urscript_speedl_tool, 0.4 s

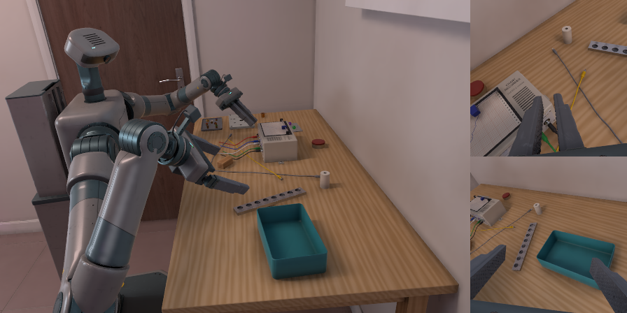R -45 390 777, 54 58 61, 48 39 -79, 128. L 38 521 1471, 66 66 -36, -54 8 -84, 17. Base. Camera 712, -3 42 91, 100 7 0

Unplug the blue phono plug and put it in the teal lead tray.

speedl(in_tool([0.000, -0.001, 0.000, 0.00, 0.00, 0.00]), a=5) # right
rq_move(0) # right
speedl(in_tool([-0.136, -0.091, -0.003, 0.44, -0.08, -0.52]), a=5) # left
rq_move(221) # left
set_base([0.000, 0.000, 0.000])
